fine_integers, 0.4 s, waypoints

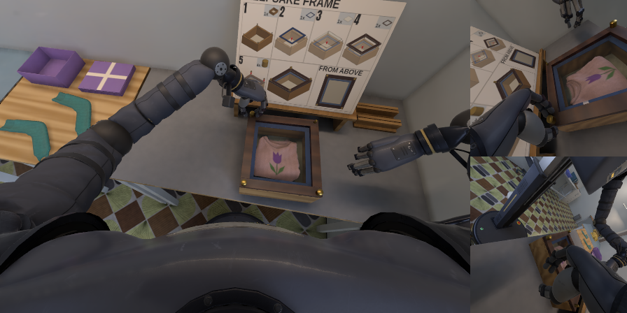R 304 -361 918, 24 10 -97, -38 93 0, 28, tips 14 25 125, 24 68 125, 6 68 126, -10 40 66, -21 39 60. L 506 -57 894, -1 0 -100, -15 99 0, 24, tips 15 -27 125, 23 -66 126, 6 -66 125, -10 -40 66, -21 -39 59. Base. Head 0 66. Camera 110 0 1418, 41 0 -91, 0 -100 0
30426,-36130,91769,-5539,28348,750,2823,1442,2485,12457,2400,6826,12536,603,6790,12550,-976,4031,6576,-2105,3871,5960,50647,-5694,89439,2353,-31264,12,2409,1475,-2706,12460,2349,-6637,12559,612,-6592,12542,-985,-4013,6620,-2140,-3910,5948,0,0,0,-12,11510

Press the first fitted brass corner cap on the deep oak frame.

30409,-36117,91738,-5539,28347,750,2824,1462,2448,12411,2404,6832,12535,600,6797,12547,-982,4021,6578,-2077,3869,5956,50663,-5708,89414,2370,-31258,-11,1014,1479,-3546,12466,2353,-5813,12568,612,-5908,12547,-995,-3998,6591,-2112,-3910,5912,1,-1,2,7,11504
